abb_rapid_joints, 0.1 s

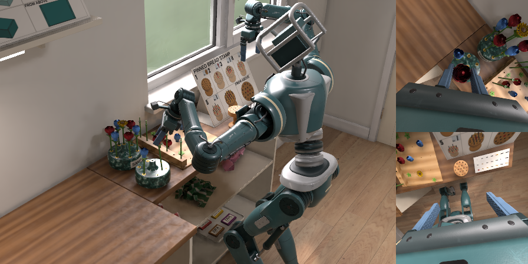R joints 134 42 -90 107 -49 107 -109, 331 -159 391, 0 0 -100, 0 -100 0, 110. L joints 129 93 -113 133 -110 95 -107, 372 424 219, 41 30 -86, 60 -80 1, 38. Torso joints 357. Base. Camera -733 1637 1229, 52 -69 -51, -80 -61 1
T_ROB_R: MoveAbsJ [133.7,42.4,-90.3,107.4,-49.2,106.7,-108.8], vmax, fine, tool0;
T_ROB_R: g_MoveTo 110.0;
T_ROB_L: MoveAbsJ [129.1,93.5,-112.7,133.1,-110.0,95.0,-106.7], vmax, fine, tool0;
T_ROB_L: g_MoveTo 38.2;
Set_torso [357.1];
Set_base [0.0,0.0,0.0];

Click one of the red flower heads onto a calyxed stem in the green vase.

T_ROB_L: MoveAbsJ [128.6,95.3,-112.0,132.3,-111.0,96.2,-106.7], vmax, fine, tool0;
T_ROB_L: g_MoveTo 28.4;
Set_base [-0.1,0.1,0.0];
